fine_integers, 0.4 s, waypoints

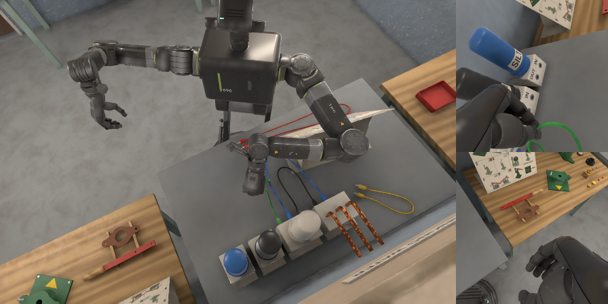R 277 -410 1202, -22 42 -88, 84 -38 -39, 28, tips 15 25 124, 21 69 125, 4 68 125, -12 69 122, -28 71 110. L 417 106 1033, -7 13 -99, -98 16 9, 0, tips 13 -41 126, 16 -55 127, 6 -45 63, -10 -43 56, -22 -41 51. Base. Camera 740 132 2089, -40 -13 -91, -17 98 -6
27683,-41041,120223,-22682,-13640,-424,2797,1463,2526,12436,2079,6851,12520,371,6796,12533,-1246,6911,12168,-2802,7094,10952,41726,10615,103342,-20062,23693,2244,0,1334,-4077,12570,1604,-5533,12654,619,-4480,6281,-1042,-4266,5591,-2195,-4145,5069,0,0,0

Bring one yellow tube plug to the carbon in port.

27706,-41009,120224,-22687,-13647,-429,2817,1461,2538,12436,2076,6891,12519,369,6802,12538,-1243,6916,12164,-2798,7111,10953,41309,7487,96358,-24643,18780,5238,0,2094,-8938,9725,2664,-770,9427,618,-4459,6253,-1065,-4294,5582,-2138,-4106,5125,16,3,-5
